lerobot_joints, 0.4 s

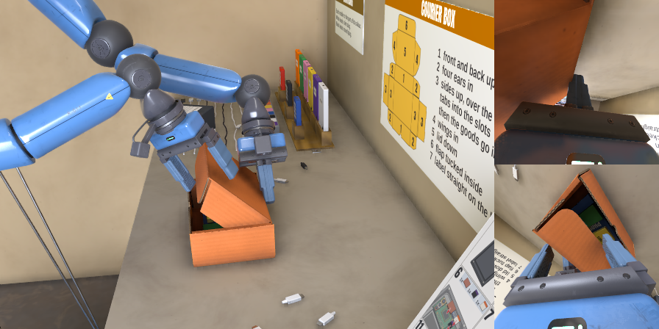R joints -21 4 107 -6 -85 -46, 526 -74 142, 45 5 -89, -82 42 -39, 94. L joints -12 37 40 39 -68 -85, 636 -31 71, 9 -61 -79, 99 12 2, 0. Torso joints 719. Base. Camera 614 -985 557, -2 92 -40, 100 -1 -6
{"right_j1.pos": -20.6, "right_j2.pos": 3.5, "right_j3.pos": 107.3, "right_j4.pos": -6.3, "right_j5.pos": -84.5, "right_j6.pos": -46.3, "right_grip.pos": 100, "left_j1.pos": -11.6, "left_j2.pos": 36.8, "left_j3.pos": 40.0, "left_j4.pos": 38.9, "left_j5.pos": -67.5, "left_j6.pos": -84.5, "left_grip.pos": 0, "t1.pos": 718.8, "forward.pos": 0.0, "left.pos": 0.0, "turn_left.pos": 0.0}

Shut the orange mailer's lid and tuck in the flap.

{"right_j1.pos": -17.2, "right_j2.pos": 20.1, "right_j3.pos": 87.3, "right_j4.pos": 0.2, "right_j5.pos": -106.2, "right_j6.pos": -48.4, "right_grip.pos": 100, "left_j1.pos": -11.8, "left_j2.pos": 36.8, "left_j3.pos": 39.6, "left_j4.pos": 38.9, "left_j5.pos": -67.4, "left_j6.pos": -84.5, "left_grip.pos": 0, "t1.pos": 718.6, "forward.pos": 0.0, "left.pos": -0.1, "turn_left.pos": 0.0}
